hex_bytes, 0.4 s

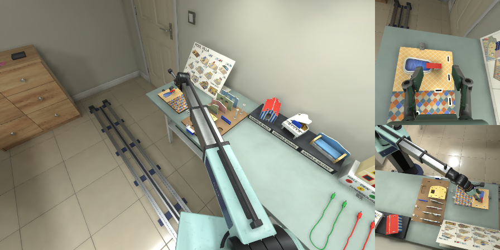R -103 712 981, -33 71 62, 72 -23 65, 60. Base. Camera 789, 0 77 64, 100 0 0

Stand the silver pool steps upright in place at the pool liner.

8038177415DF8A34F15FE800800800
